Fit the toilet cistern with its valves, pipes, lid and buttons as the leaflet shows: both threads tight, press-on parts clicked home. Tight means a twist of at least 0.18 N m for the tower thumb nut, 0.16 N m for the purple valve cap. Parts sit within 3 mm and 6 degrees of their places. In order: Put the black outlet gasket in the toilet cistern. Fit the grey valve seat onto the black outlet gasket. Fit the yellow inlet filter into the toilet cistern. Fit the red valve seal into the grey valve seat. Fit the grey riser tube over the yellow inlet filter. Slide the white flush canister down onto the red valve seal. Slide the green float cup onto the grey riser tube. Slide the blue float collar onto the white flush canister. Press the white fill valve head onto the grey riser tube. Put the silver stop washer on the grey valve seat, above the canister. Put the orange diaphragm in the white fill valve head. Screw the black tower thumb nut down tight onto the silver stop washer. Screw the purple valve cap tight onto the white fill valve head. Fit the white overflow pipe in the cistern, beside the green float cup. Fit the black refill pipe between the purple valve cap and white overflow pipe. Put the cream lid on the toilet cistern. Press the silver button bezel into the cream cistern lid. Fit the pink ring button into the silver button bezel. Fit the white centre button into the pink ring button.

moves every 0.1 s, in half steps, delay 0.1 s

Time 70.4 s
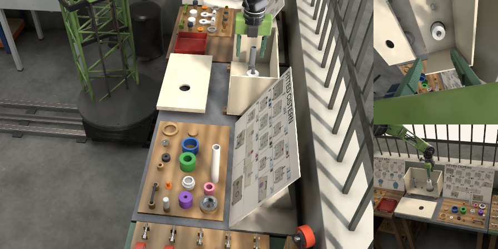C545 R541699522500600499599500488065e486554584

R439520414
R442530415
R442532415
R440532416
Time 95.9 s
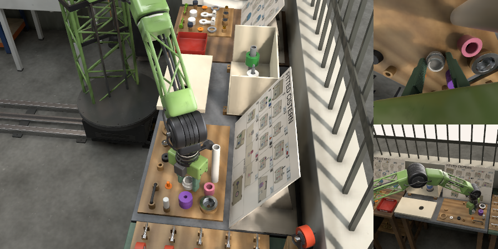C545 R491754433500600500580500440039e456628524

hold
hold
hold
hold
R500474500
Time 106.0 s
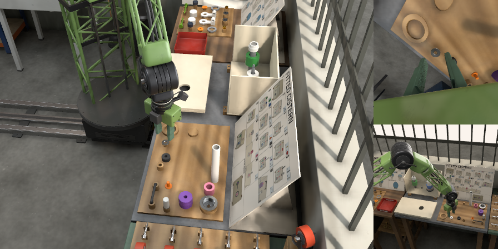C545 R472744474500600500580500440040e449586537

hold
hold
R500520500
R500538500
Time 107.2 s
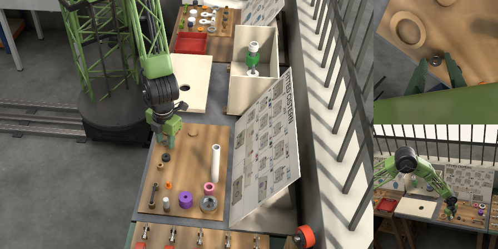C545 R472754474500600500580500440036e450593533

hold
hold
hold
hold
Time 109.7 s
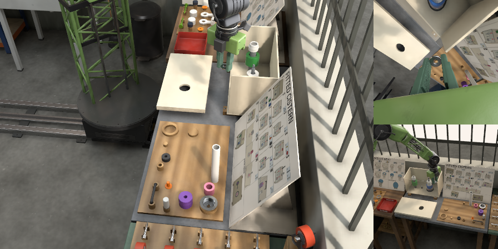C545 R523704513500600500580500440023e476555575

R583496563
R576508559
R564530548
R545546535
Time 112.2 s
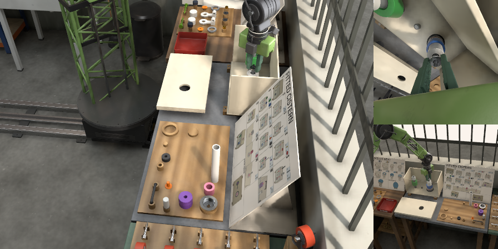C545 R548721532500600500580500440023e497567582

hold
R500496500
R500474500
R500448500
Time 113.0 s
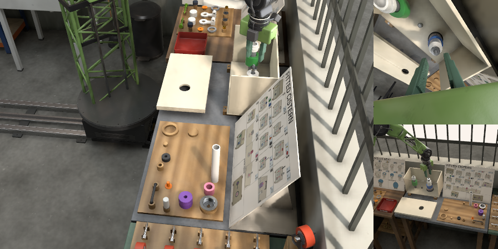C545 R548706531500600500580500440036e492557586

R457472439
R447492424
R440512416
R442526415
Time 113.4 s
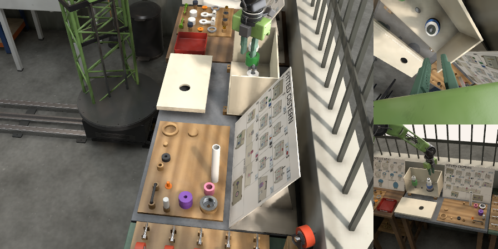C545 R539698519500600500580500440024e484554581

R441534418
R440536416
R440536416
R441536418
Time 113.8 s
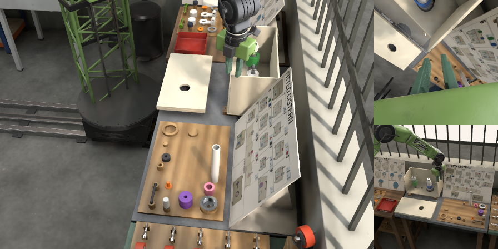C545 R526705501500600500580500440024e477562569

R441534418
R441534418
R441536418
R441536418
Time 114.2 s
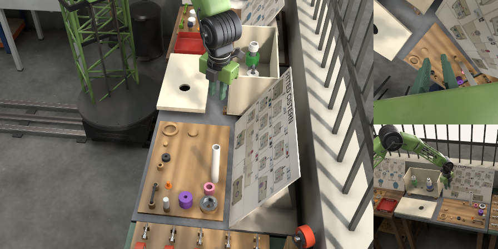C545 R513712483500600500580500440024e469571556

R440534416
R441536418
R441536418
R443536417
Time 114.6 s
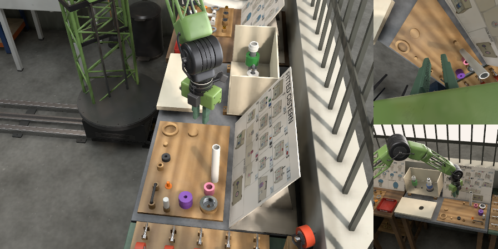C545 R500720465500600500580500440024e461582544

R440536416
R441536418
R443540422
R447548424
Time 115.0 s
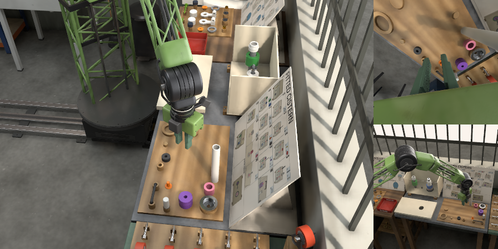C545 R487728447500600500580500440024e453596534

R456558437
R468562456
R483554475
R493542488
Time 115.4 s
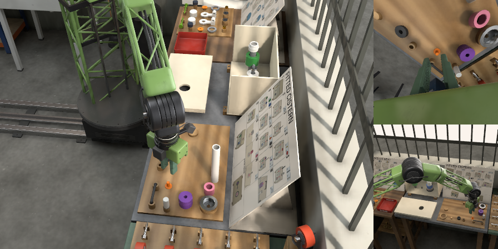C545 R477740434500600501580500440024e447612525

R498522496
R500506500
hold
hold
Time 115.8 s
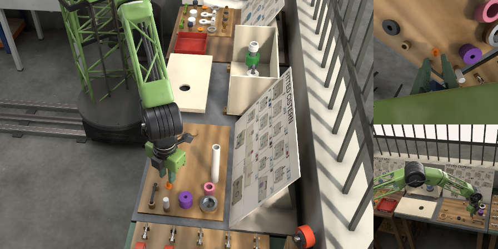C545 R476745432500600500580500440024e446617523

R501520502
R501538502
R500542500
R500530500
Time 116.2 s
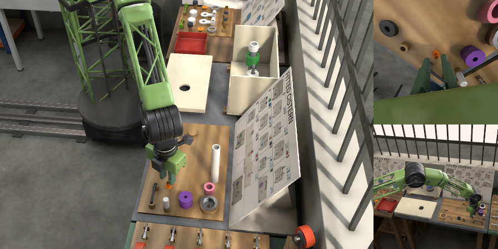C545 R476749433500600500580500440024e447620523

R500514500
hold
hold
R500500500500500500476
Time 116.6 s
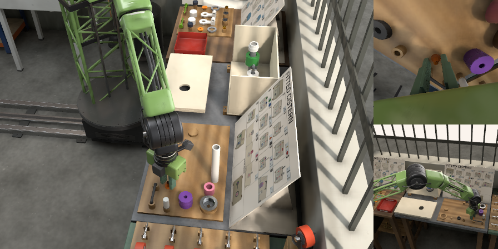C545 R476753433500600500580500440024e447623522

hold
hold
hold
hold
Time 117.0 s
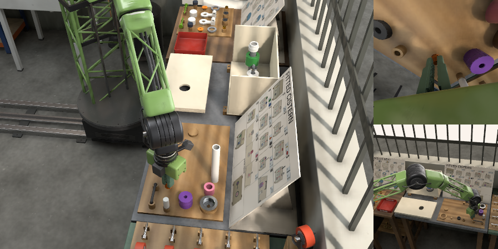C545 R476753433500600500580500440009e447623522

hold
hold
hold
R500474500
R500444500
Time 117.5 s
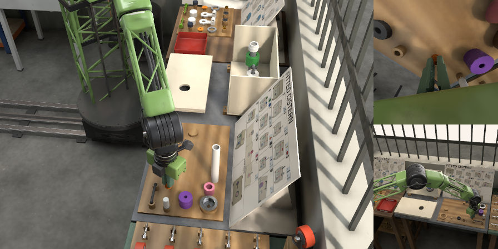C545 R476754433500600500580500440008e447623522

R501416502
R504406507
R513404525
R523408544
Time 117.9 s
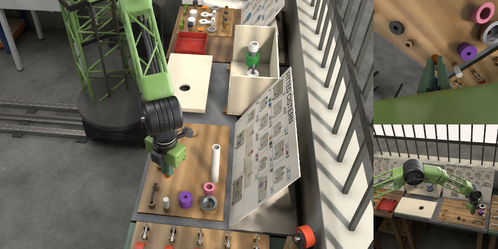C545 R476738433500600500580500440008e446611525

R535424563
R542442575
R547456586
R549466589
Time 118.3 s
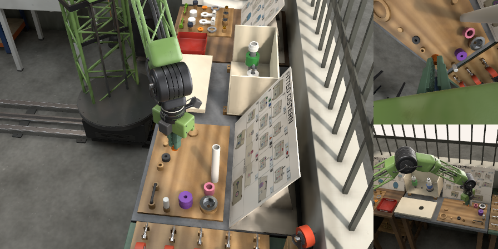C545 R483721446500600499580500440008e450591535

R553474592
R553478592
R551478593
R552476595
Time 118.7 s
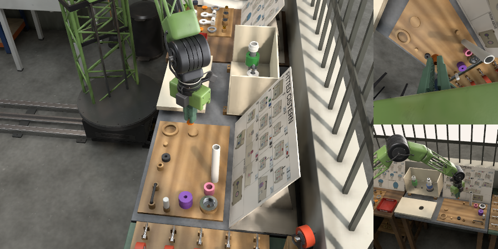C545 R495715465500600499580500440008e458577546

R552476595
R553478592
R551478593
R551478593
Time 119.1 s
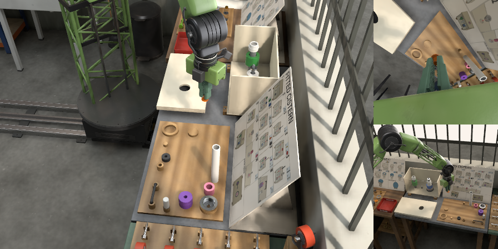C545 R506710486500600499580500440008e465566558

R551478593
R553478592
R553478592
R553476592
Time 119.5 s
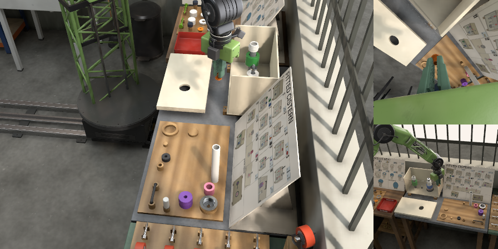C545 R517705506500600500580500440008e473557570

R551478593
R551478593
R551478593
R553476592
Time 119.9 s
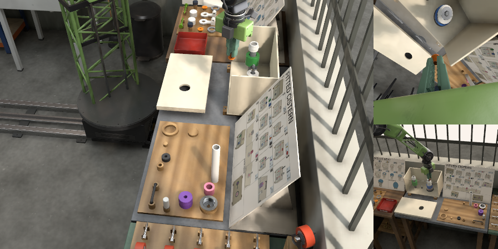C545 R529700526500600500580500440008e480549584

R551478593
R553480592
R552488595
R551498593
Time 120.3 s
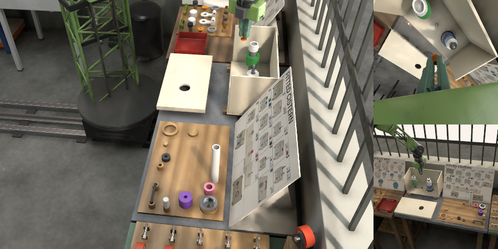C545 R540695546500600500580500440008e486543597

R546518584
R539538570
R526558545
R515570524
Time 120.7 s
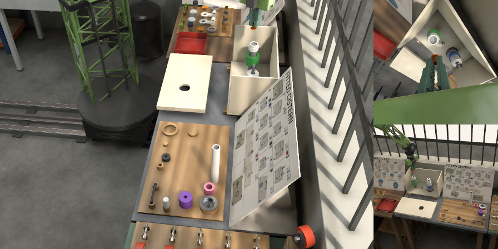C545 R551699565500600500580500440008e494544607

R507562510
R502546504
R497522499
R499508498
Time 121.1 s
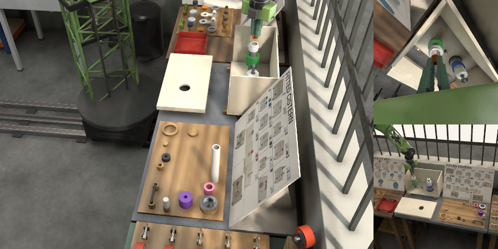C545 R553712568500600500580500440008e501551605

hold
hold
R500512500
R498522501
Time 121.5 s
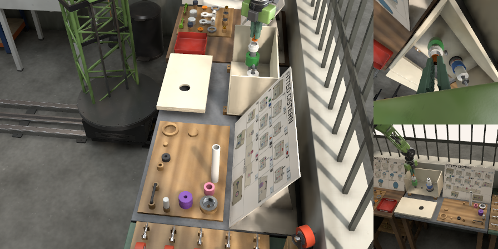C545 R553713568500600500580500440008e502552605

R500524500
R499518498
R499516498
R500516500
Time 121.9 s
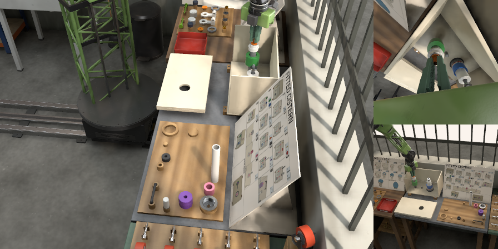C545 R552717568500600500580500440008e504555603

R501510502
R500504500
hold
hold
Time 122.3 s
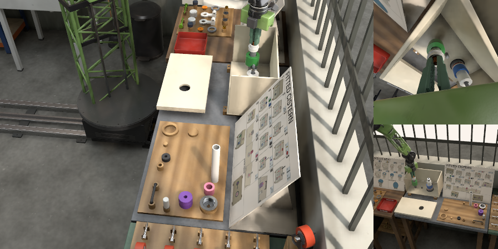C545 R552719568500600500580500440008e505556602

R500500500500500500512
hold
hold
hold
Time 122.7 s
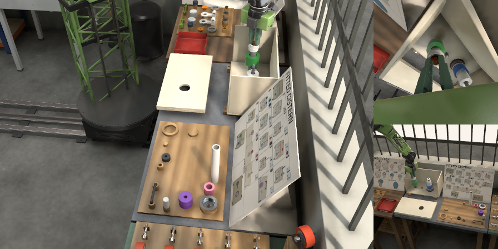C545 R552719568500600500580500440018e505556602

R500498500
R500476500
R495450496
R485432481500496500500
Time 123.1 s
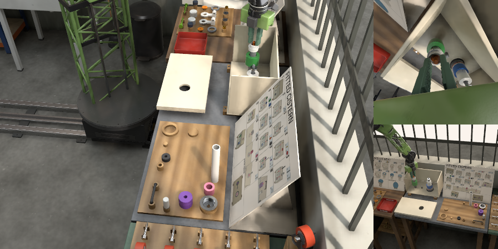C545 R552717568500600500580500440020e504555603

R472434460500494500522
R457450439500490500500
R443468422500488500500
R437488414500486500500
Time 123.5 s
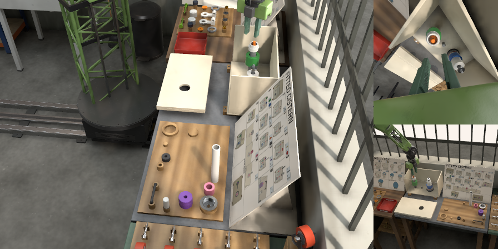C545 R546704560500600500583500444033e494547602

R435500410500484500500
R435504410500484500500
R436506409500484500500
R435506410500484500500
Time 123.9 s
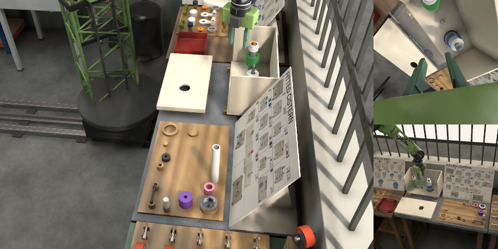C545 R532703541500600500589500454042e484547590

R436506412498484501500
R435506410498482501500
R435506410500482500500
R435506410500482500500
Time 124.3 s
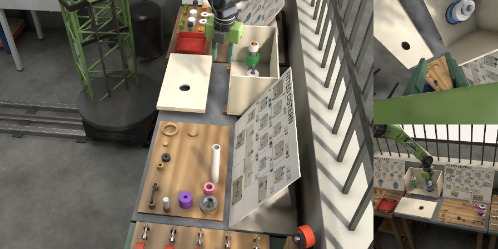C545 R518704521500600500594500465042e474550578

R435506410498482501500
R437508411498484501500
R436508409500484500500
R435506410500482500500
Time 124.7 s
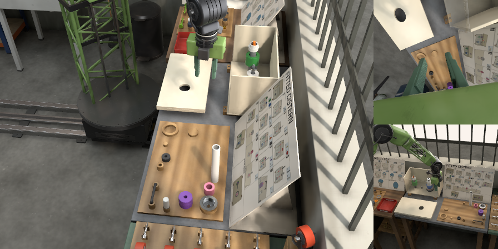C545 R504705502500600500598500478042e464555566

R435506410498484501500
R436508412498484501500
R436512412499484498500
R436522412499486498500
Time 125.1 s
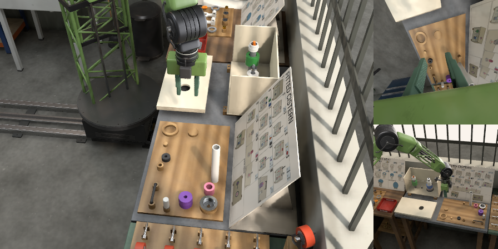C545 R490707482500600500600500491042e455562556

R439532414498486501500
R448552428498486501500
R460570442500488500500
R477590465
